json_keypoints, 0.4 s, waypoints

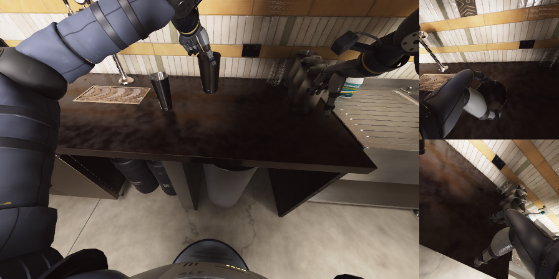R 523 -292 1155, 0 0 -100, 100 0 0, 96, tips 15 -12 123, 21 106 124, 4 106 125, -13 107 122, -28 104 102. L 657 50 1228, 26 -42 -87, -91 -42 -7, 75, tips 16 -4 125, 23 -94 126, 7 -93 125, -10 -43 56, -22 -42 51. Camera 129 6 1392, 67 5 -74, 8 -100 0
{"right": {"points": [523.0, -292.4, 1275.0, 465.0, -292.4, 1155.0, 581.0, -292.4, 1155.0], "thumb": [14.9, -12.0, 123.1], "index": [21.1, 105.6, 124.2], "middle": [3.9, 106.3, 125.3], "ring": [-12.6, 106.7, 121.6], "little": [-28.1, 104.4, 102.2]}, "left": {"points": [626.2, 100.5, 1332.0, 614.2, 30.5, 1224.3, 700.2, 70.2, 1230.7], "thumb": [15.6, -3.7, 124.9], "index": [23.0, -94.5, 125.9], "middle": [6.5, -92.8, 125.4], "ring": [-10.0, -43.1, 55.7], "little": [-21.9, -41.8, 50.9]}}

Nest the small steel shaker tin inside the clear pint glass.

{"right": {"points": [523.0, -292.6, 1274.7, 464.9, -292.5, 1154.7, 580.9, -292.6, 1154.7]}, "left": {"points": [661.2, 179.3, 1365.0, 664.4, 112.1, 1257.9, 732.0, 154.6, 1263.1], "thumb": [16.8, -16.5, 125.0], "index": [23.2, -86.6, 126.7], "middle": [6.4, -87.3, 125.3], "ring": [-10.2, -43.4, 55.5], "little": [-21.5, -41.8, 50.9]}}
